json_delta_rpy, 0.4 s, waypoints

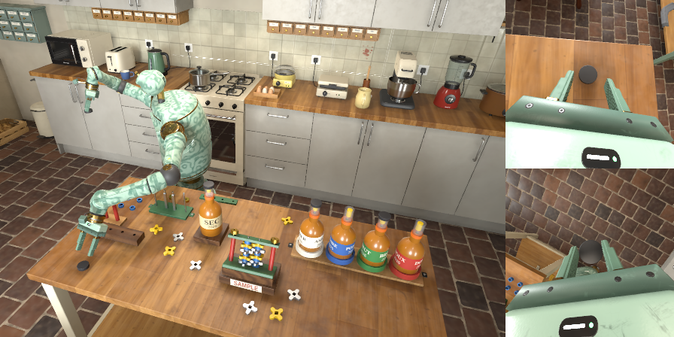R 515 -272 307, 40 1 -92, 4 -100 0, 43. L 568 654 70, 47 43 -77, 66 -75 -1, 57. Base. Camera 317 1801 1106, -32 -78 -54, -93 37 2

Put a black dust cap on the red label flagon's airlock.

{"right": {"position": {"x": -0.3, "y": 0.1, "z": 0.3}, "grip": 0.30}, "left": {"position": {"x": 0.0, "y": 0.0, "z": -12.0}, "rotation": {"roll": 0.4, "pitch": -0.2, "yaw": -0.6}}, "base": {"forward": 0.0, "left": 0.0, "turn_left": -0.1}}
